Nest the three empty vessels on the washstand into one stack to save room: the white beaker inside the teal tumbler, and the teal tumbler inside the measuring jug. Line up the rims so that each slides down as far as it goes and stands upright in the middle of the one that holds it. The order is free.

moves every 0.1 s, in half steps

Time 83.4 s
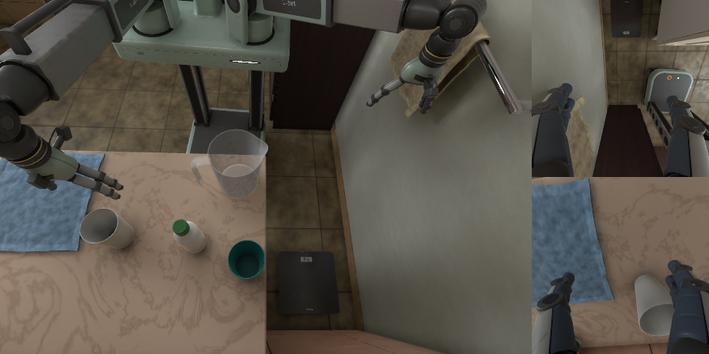C564 R398641312500600500600500494126t500425646i512574647m488574647e400586336 L595635375500600500400500506126t500575645i512426647m488426647e577581391

R500498500 L498498500t500499500i500501500m500501500
L489498492t500488500i500512500m500512500
L475496481498502500500i500512500m500512500
L458496466496506501500t500489500i500511500m500511500
L444494453494508501500t500493499i500511499m500511499
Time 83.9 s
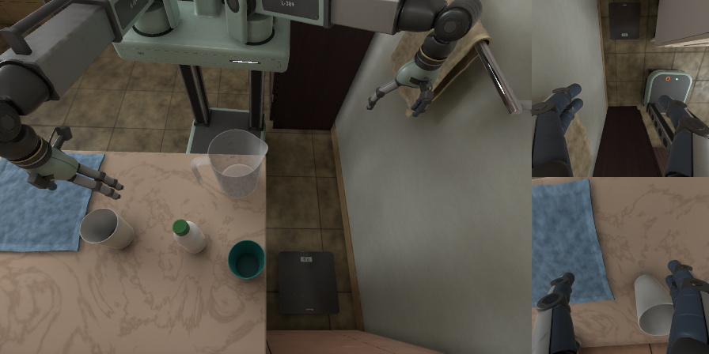C564 R399641312500600500600500494126t500425646i512574647m488574647e400585336 L590635371500600499400500508106t500562646i512439647m488439647e574581389

L428494438494510501500t500494500i500511500m500511500
R498500500 L414492427492510500500t500494500i500511500m500511500
L403492419492512500500t500494500i500512500m500512500
L398492414490512500500t500493500i500512500m500512500
L396492413489512502500t500492500i500512500m500512500
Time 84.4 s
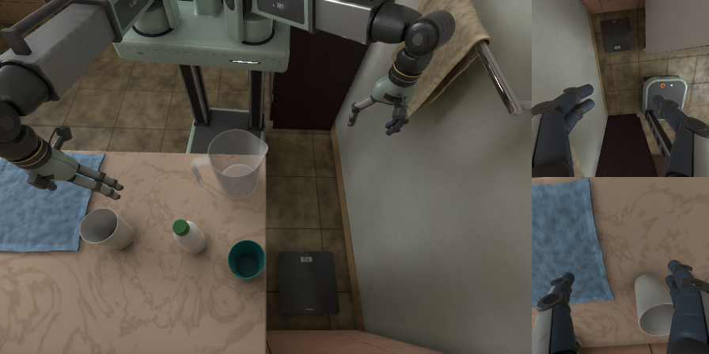C564 R398642312500600500600500494126t500425646i512574647m488574647e400586336 L571634354499600493401501517079t500553646i512457647m488457647e559580379

L396492413489512502500t500491500i500512500m500512500
L398492414489512502500t500491500i500512500m500512500
L398492414489512502500t500491500i500512500m500512500
L398492414489512502500t500491500i500512500m500512500
L398494414489514502500t500489500i500512500m500512500
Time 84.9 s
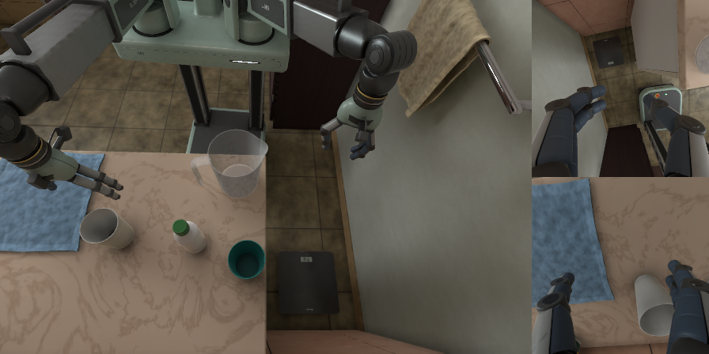C564 R398642312500600500600500494126t500425646i512574647m488574647e400586336 L548632334497599485403501526049t500540646i512474647m488474647e541580366

L398494414489514502500t500488500i500505500m500505500
L398494414489514502500t500488500i500505500m500505500
L398492414489512502500t500487500i500504500m500504500
L398492414489512502500t500496500i500502500m500502500
L398492414490512500500t500492498i500508498m500508498
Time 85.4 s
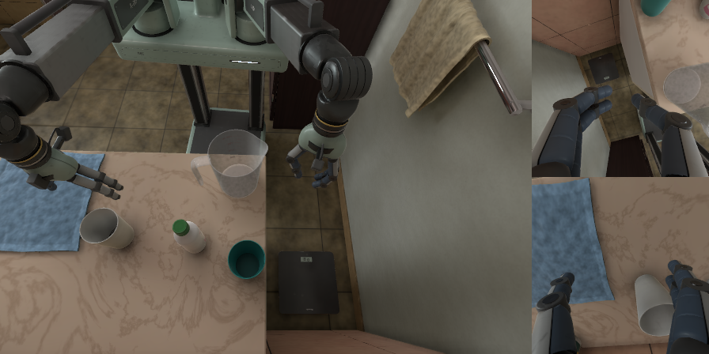C564 R398642312500600500600500494126t500425646i512574647m488574647e400586336 L525631315494598479407503535027t500524646i512481647m488481647e524579352

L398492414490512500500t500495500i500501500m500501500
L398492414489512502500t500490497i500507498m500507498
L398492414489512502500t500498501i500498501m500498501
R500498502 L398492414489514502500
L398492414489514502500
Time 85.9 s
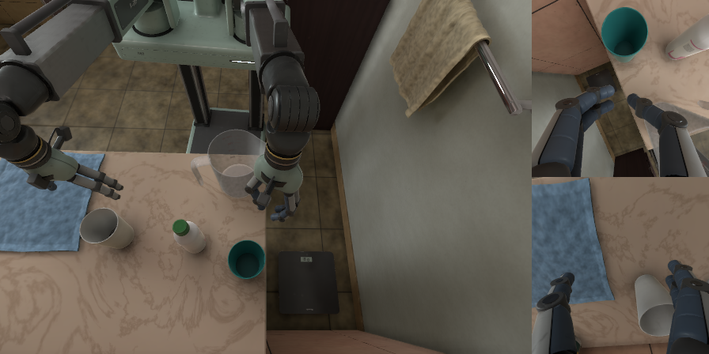C564 R398642312500600500600500494126t500425646i512574647m488574647e400586336 L502630295492596472410505544018t500519646i512483647m488483647e507578337

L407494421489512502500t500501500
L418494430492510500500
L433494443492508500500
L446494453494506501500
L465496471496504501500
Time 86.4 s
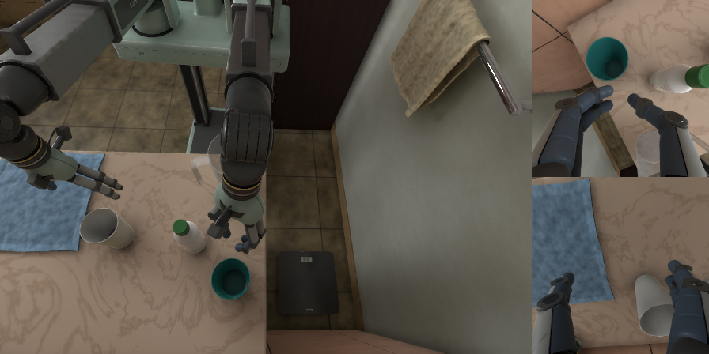C564 R398642312500600500600500494126t500425646i512574647m488574647e400586336 L486629280489594468414507550020t500519645i512482647m488482647e493578325

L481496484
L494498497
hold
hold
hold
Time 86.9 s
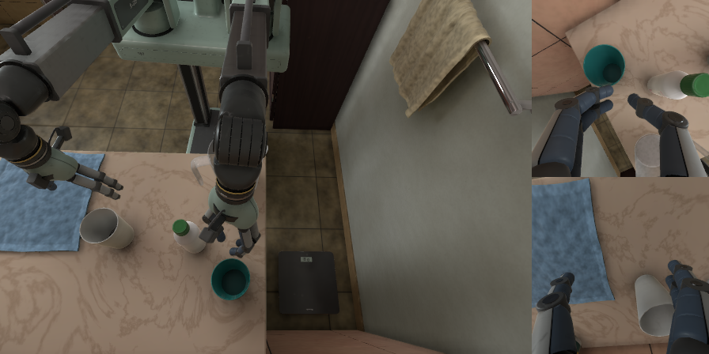C564 R398642312500600500600500494126t500425646i512574647m488574647e400586336 L484629279489594467414507550020t500519645i512482647m488482647e492578324

hold
hold
L502496502
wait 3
L497498495496508497500
L492498488493516493500
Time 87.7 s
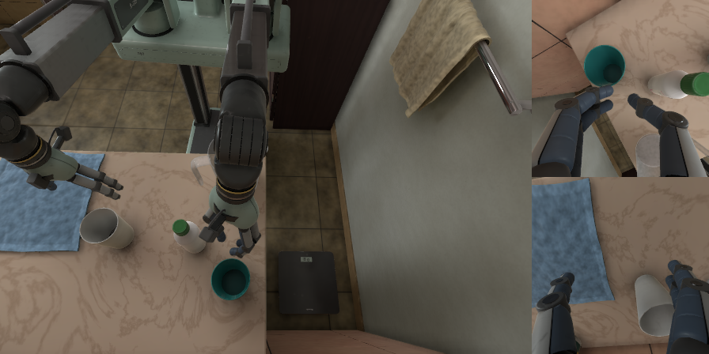C564 R398642312500600500600500494126t500425646i512574647m488574647e400586336 L484629279489594467415508552020t500519645i512482647m488482647e492578324

L488500479490528488500
L482500474487534485500
L481500472485538483500
L481502472485540483500
L484508477487534485500
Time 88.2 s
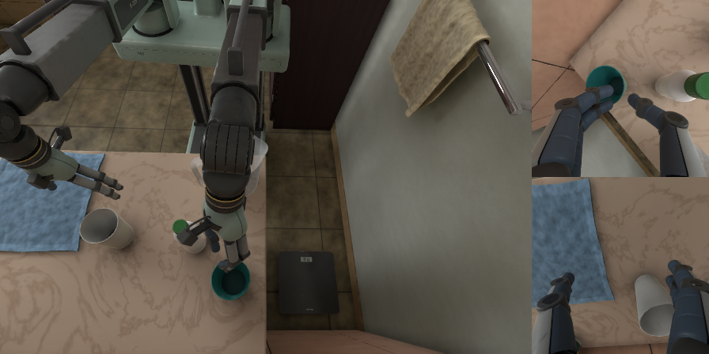C564 R398642312500600500600500494126t500425646i512574647m488574647e400586336 L481629273490591460434524571020t500519645i512482647m488482647e488579322

L489516482490526490500
L494522489
L499528496496506497500
L500534500
L500538502
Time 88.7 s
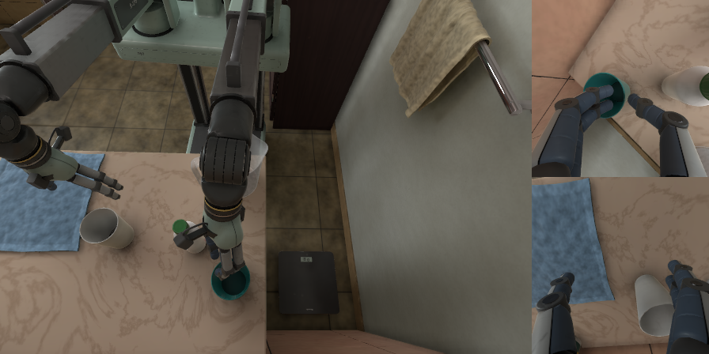C564 R398642312500600500600500494126t500425646i512574647m488574647e400586336 L480636271489590458441529576020t500519645i512482647m488482647e487585321

L500536502
L500532502
hold
L500508500
hold
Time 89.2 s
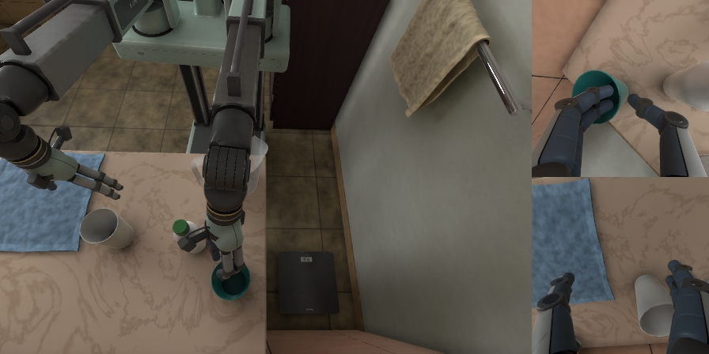C564 R398642312500600500600500494126t500425646i512574647m488574647e400586336 L480641271489590458441529576020t500519645i512482647m488482647e487590322

Lt500495500i500505500m500505500
hold
Li500506500m500506500
Lt500495500i500506500m500506500
Lt500495500i500506500m500506500
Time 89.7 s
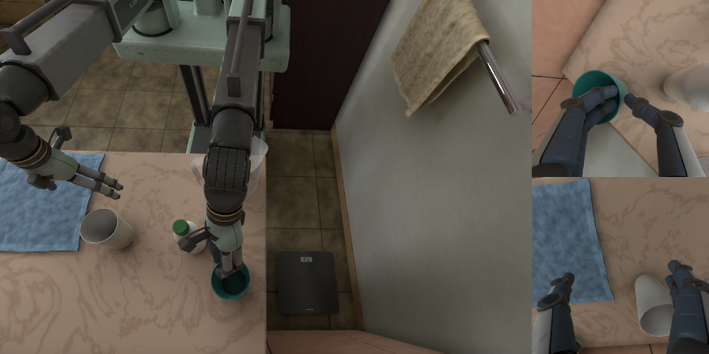C564 R398642312500600500600500494126t500425646i512574647m488574647e400586336 L480641271490590458441529576007t500513645i512489647m488489647e487590321

Li500506499m500506499
Lt500495500i500503499m500506499
Lt500497499i500503499m500502499
Lt500494497i500505498m500504498
Lt500491495i500509496m500506497
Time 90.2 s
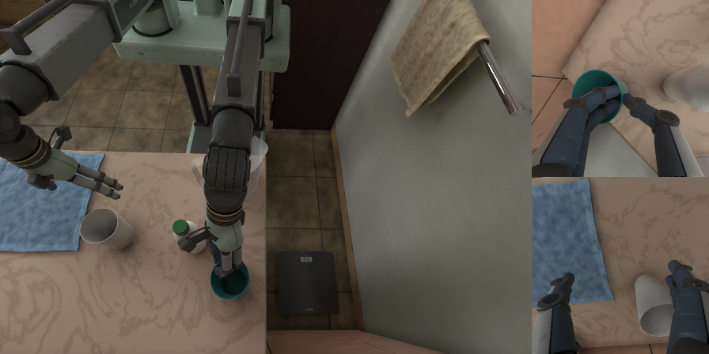C564 R398642312500600500600500494126t500425646i512574647m488574647e400586336 L480641271489590458441529576002t500511646i512491647m488492647e487590321

Lm500507497
Lt500490496i500510496m500507497
Lm500508497
hold
hold
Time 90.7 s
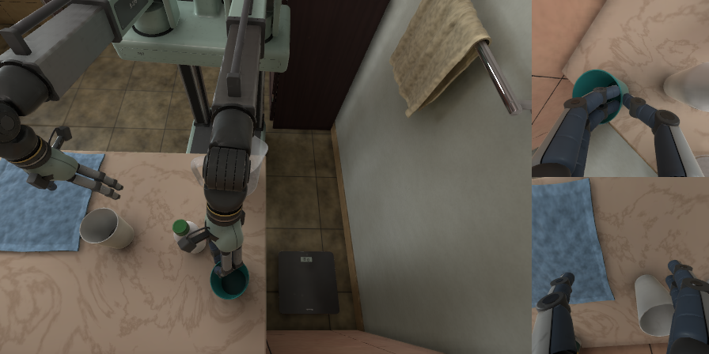C564 R398642312500600500600500494126t500425646i512574647m488574647e400586336 L480641271489590458441529576001t500510645i512491647m488493646e487590321

L500484502t500490495
L501468504
L499450514502500500500
L500438531504498503500
L499426557505496505500
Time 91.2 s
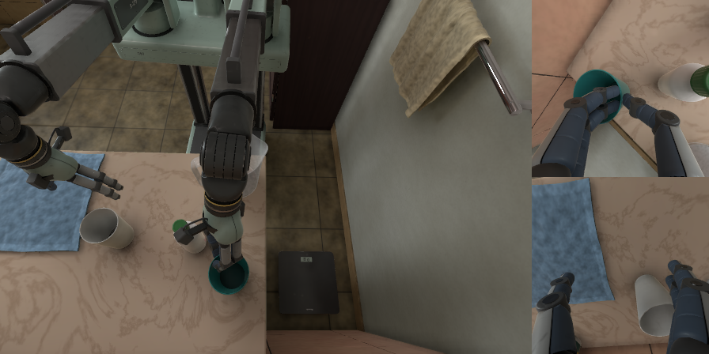C564 R398642312500600500600500494126t500425646i512574647m488574647e400586336 L480632274489590459441527576001t500510645i512491647m488493647e487584323

L499418579507494505500
L498412595507494507500
L498410599509492508500
L497408601509492508500
L497408601509492508500
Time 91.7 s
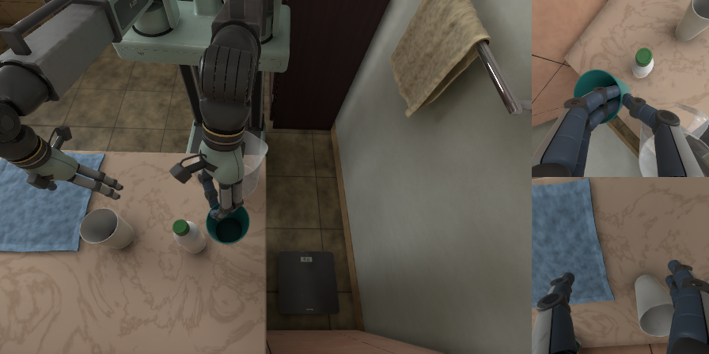C564 R398642312500600500600500494126t500425646i512574647m488574647e400586336 L479613295486592463435520574001t500510645i512491647m488493647e488568339

L497408603509492508500
L499410604509492508500
L500422606511492508500
L504440609511494506500
L508466609509494506500
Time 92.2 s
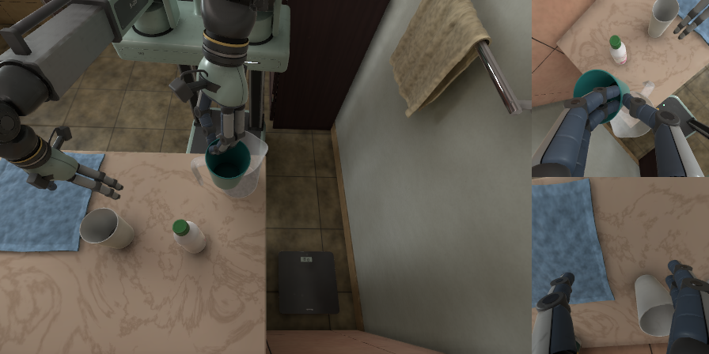C564 R398642312500600500600500494126t500425646i512574647m488574647e400586336 L479597316483593468430512571001t500510645i512491647m488493647e490553358

L511488606509494506500
L508500585507494505500
L507502560
L502500531
hold
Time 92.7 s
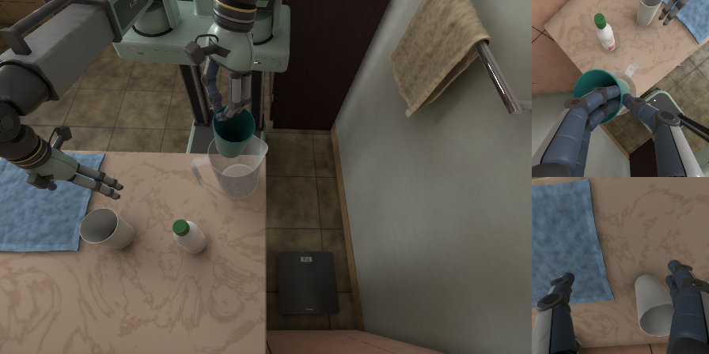C564 R398642312500600500600500494126t500425646i512574647m488574647e400586336 L481596334481594471428507569001t500510645i512491647m488493647e492553372

hold
L500498500
hold
L500500502
L499506506497500495500
L498514510496500491500
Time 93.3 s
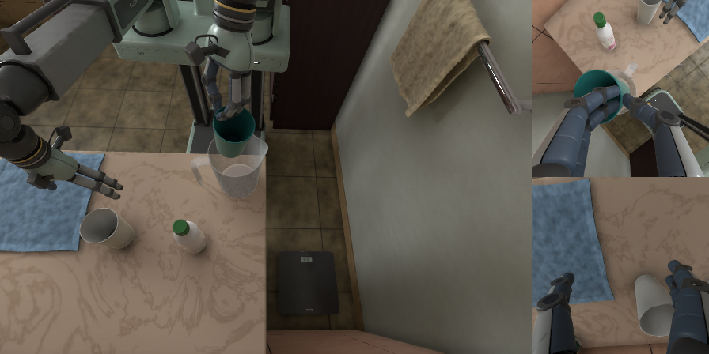C564 R398642312500600500600500494126t500425646i512574647m488574647e400586336 L480597334482594470428508569001t500510645i512491647m488493647e492553373

L500534510498502491500
L501554506501502494500
L504574501508500501500
L505582495511500506500
L507586493514500511500
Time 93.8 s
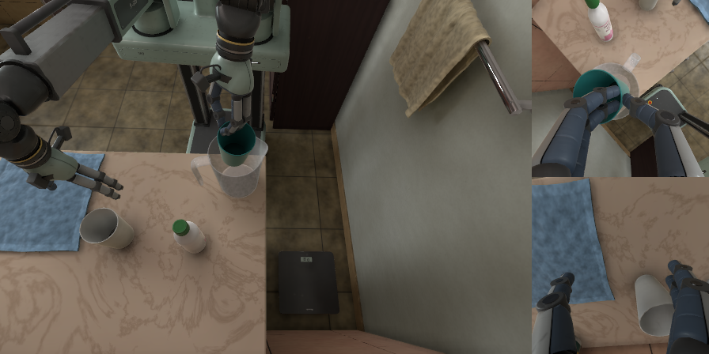C564 R398642312500600500600500494126t500425646i512574647m488574647e400586336 L481611335483595474428506569001t500510645i512491647m488493647e491564373

L505586493514500511500
L505580493514500511500
L505568495511500508500
L505552497507500505500
L502538498
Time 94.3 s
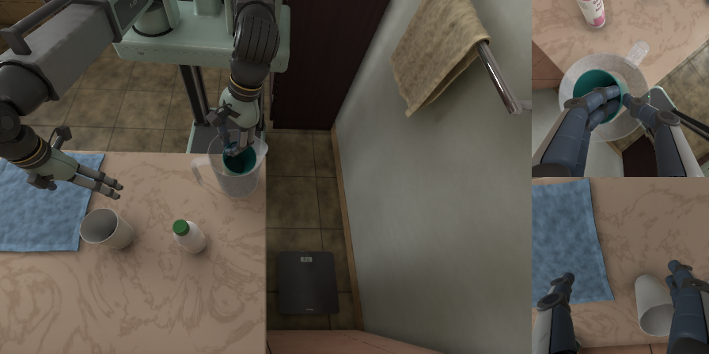C564 R398642312500600500600500494126t500425646i512574647m488574647e400586336 L482628333476596483428495569001t500510645i512491647m488493647e496577368

L502528498
L500524500
L502524500
L502520500t500493497i500507497m500506498
L503512496t500497499i500503499m500502499
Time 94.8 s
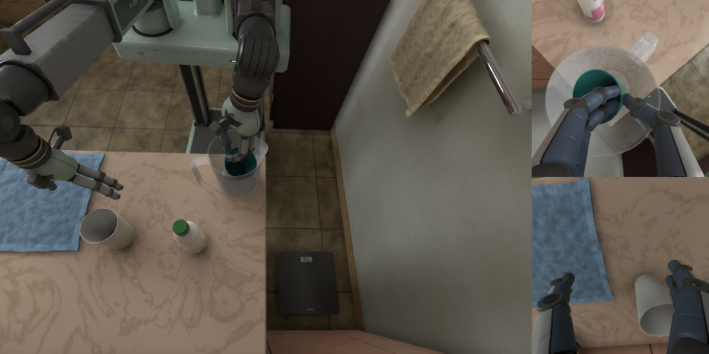C564 R398642312500600500600500494126t500425646i512574647m488574647e400586336 L482633333476596483428495569001t500510645i512491647m488493647e496582367

L503504496t500501500i500499500m500499500
L503500496t500503500i500497500m500497500
Lt500505500i500495500m500495500
hold
Lt500501500
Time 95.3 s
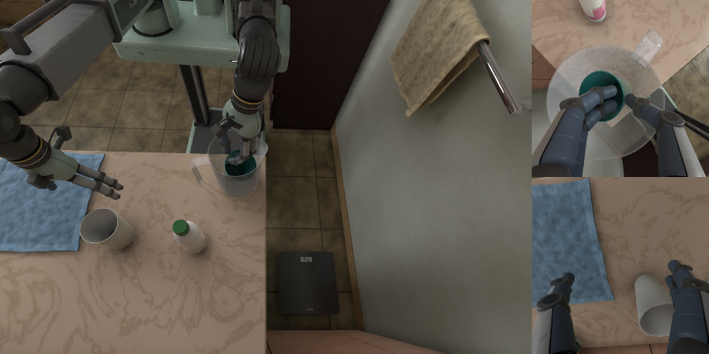C564 R398642312500600500600500494126t500425646i512574647m488574647e400586336 L483634332476596483428495569011t500515645i512486647m488488647e496583367

Lm500497500
R500498500t500504500i500496500m500496500 Lt500499500
R503490496498500500500t500512500i500488500m500488500 L499492504t500501500
R508480491496498499500 L497484506
R516462481492496500500t500510499i500490499m500490499 L495476505
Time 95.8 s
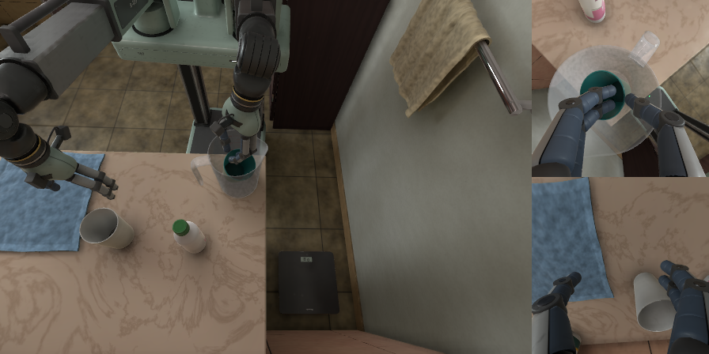C564 R399640311500600499600500494112t500435646i512563647m488563647e400584336 L483633333476596483428495569012t500515645i512486647m488485647e496582367

R522444470487496502500t500507499i500496499m500496499 L493472505
R530424459482494501500t500506500i500496500m500496500 L495460505
R534412451480492500500t500500501 L497446506
R538416448478492500500t500505502i500490501m500490501 L503434505502498500500
R538430448480492500500t500501500i500497500m500497500 L513432507500496500500
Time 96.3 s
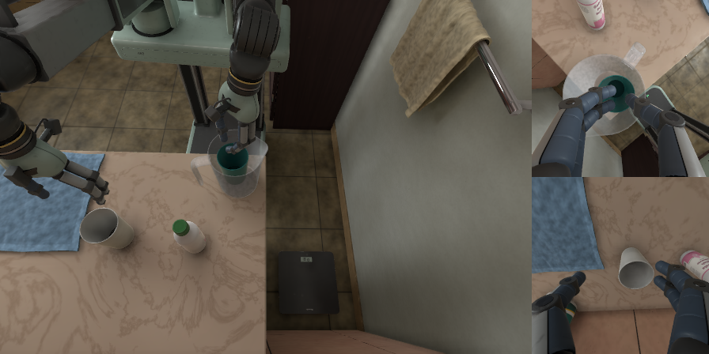C564 R406623301500599485600500499095t500443647i512554647m488554647e406572334 L482622334477596483428495569013t500515645i512486647m488485647e495574368

R533458453482494501500 L536448515500492500500
R530486459486496499500t500511500i500492500m500492500 L560470526500486500500
R525518466490496500500t500500499i500501500m500501500 L587486535500478502500
R520542471 L610494543500474500500
R514548480496498499500t500495499 L621498547500470500500
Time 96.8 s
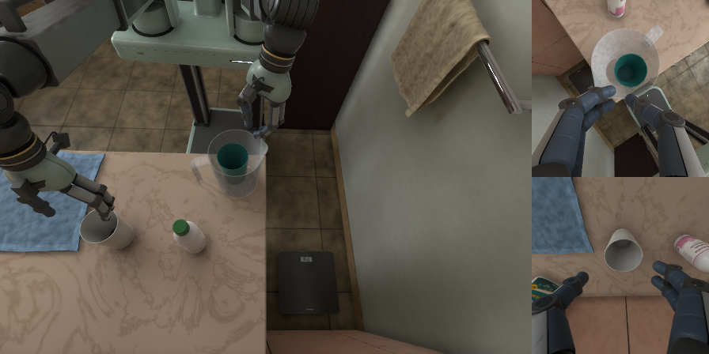C564 R412623292501597477600500503090t500446646i512553647m488553647e411571330 L496616339478595480420494560013t500515645i512486647m488485647e506569374

R508542487 L625498548500470500500
R505524497498500500500 L618500545502472500500
L608498541502474498500
R500500500 L584498532500480498500
L557498523500486498500
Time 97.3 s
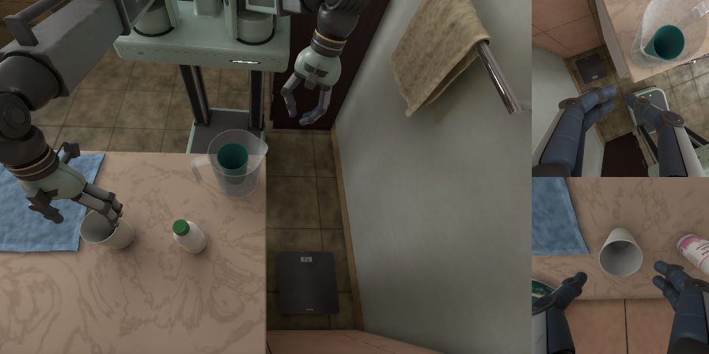C564 R413629291501597476600500503094t500444645i512554647m488554647e412576330 L522616349482595476409494542013t500515645i512486647m488485647e524570384

L530498512
hold
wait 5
L498498500
R498498502
hold
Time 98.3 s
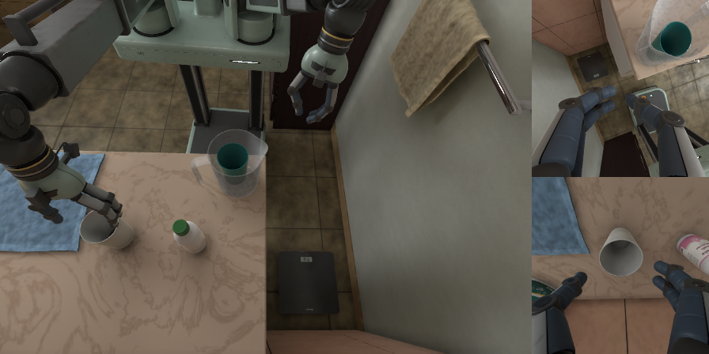C564 R413629291501597476600500503094t500444645i512554647m488554647e412576330 L525616350484596476408494539013t500515645i512486647m488485647e527570385

L498500500
hold
R500498500
Rt500505500i500496500m500496500
R500506500
R500514502t500504500i500501500m500501500
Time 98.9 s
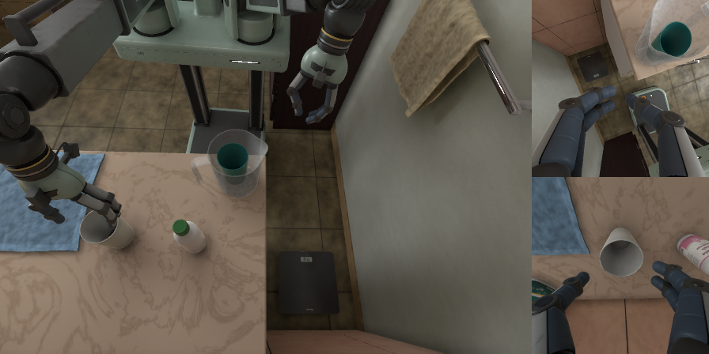C564 R413629291501597476600500503087t500448645i512552647m488552647e412576330 L525617350484596476408494539013t500515645i512486647m488485647e526570385

R500526502t500505500i500499500m500499500
R498534502t500499500
R498538500t500502501i500496500m500496500
R498538500t500505500i500493500m500493500
R500532500t500501500i500499500m500499500
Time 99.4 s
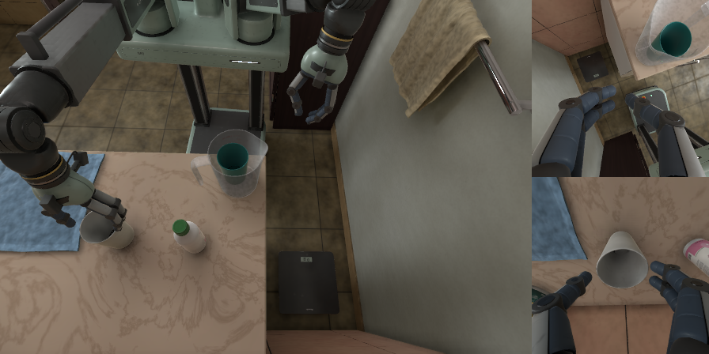C564 R413637291501597476600500503079t500452646i512548647m488548647e412582330 L525617350484596476408494539013t500515645i512486647m488485647e526570385

R500524502t500498500
R500514502
R500506502t500498500
hold
Rt500505500i500496500m500496500
R500498500
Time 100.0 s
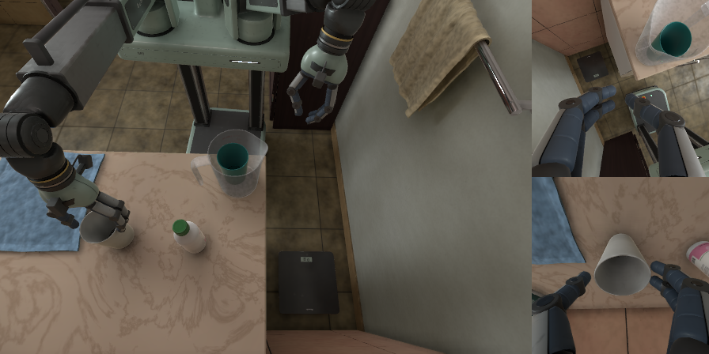C564 R413640291501597476600500503083t500450646i512549647m488549647e412585330 L525617350484596476408494539013t500515645i512486647m488485647e526570385

Rt500505500i500496500m500496500
Ri500496500m500496500
Ri500496500m500496500
Ri500496500m500496500
Rt500499500i500499500m500499500
Rt500503500i500498500m500498500
Rt500507500i500495500m500495500
Rt500508499
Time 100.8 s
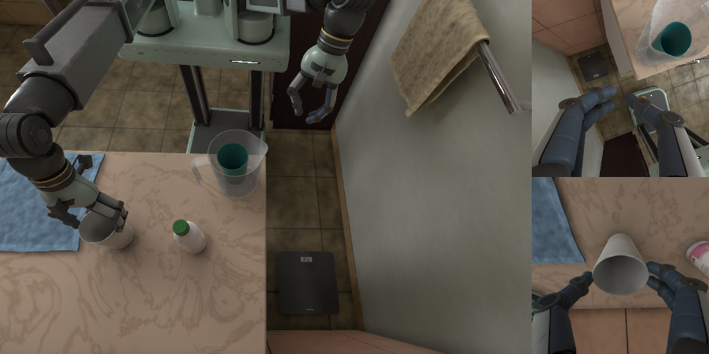C564 R413640291501597476600500503072t500455646i512543647m488544647e412585330 L525617350484596476408494539013t500515645i512486647m488485647e526570385

Rt500509499i500492499m500492499
Rt500509499
Ri500492499m500491499
hold
Rm500493500
hold
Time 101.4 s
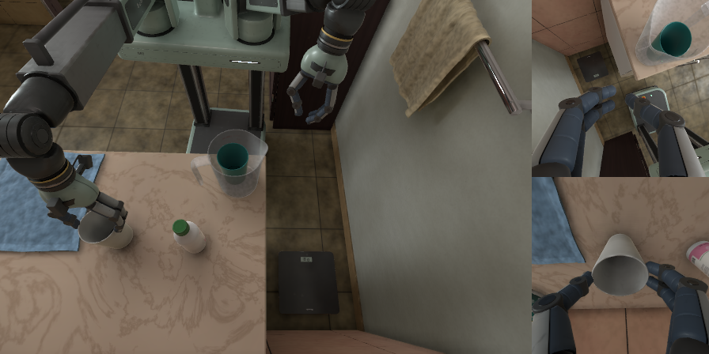C564 R413640291501597476600500503071t500455645i512542647m488543647e412585330 L525617350484596476408494539013t500515645i512486647m488485647e526570385

hold
R500486500
R500470500
R504444503
R509420506
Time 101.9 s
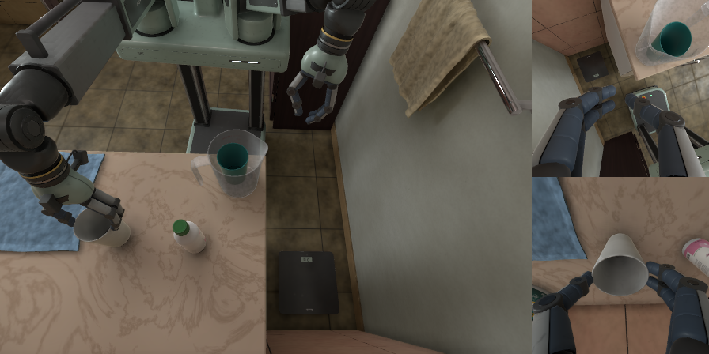C564 R413634291501597476600500503071t500455645i512542647m488544647e412582330 L525617350484596476408494539013t500515645i512486647m488485647e526570385

R516396511500502500500
R524380515
R533372520
R540372526500502500500
R556386535
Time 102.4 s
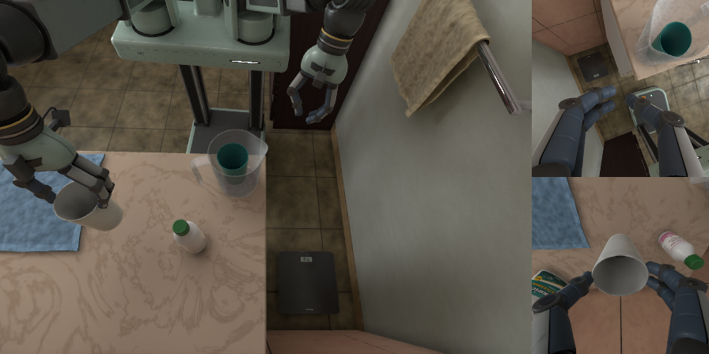C564 R419610294500597476600500502071t500455645i512542647m488544647e417560333 L525617350484596476408494539013t500515645i512486647m488485647e526570385

R573406544500502500500
R591434556
R606460565500502500500
R613482568
R615496571500502500500
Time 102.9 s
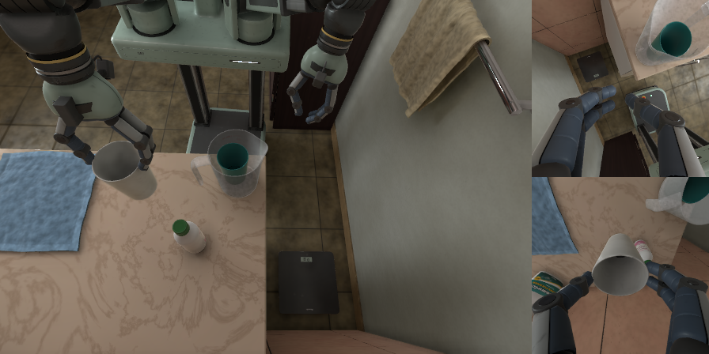C564 R442596308500597475600500500071t500455645i512542647m488544647e435548344 L525617350484596476408494539013t500515645i512486647m488485647e526570385

R615502571
R615502571
R615502571502502498500
R615502569
R610502565500502498500
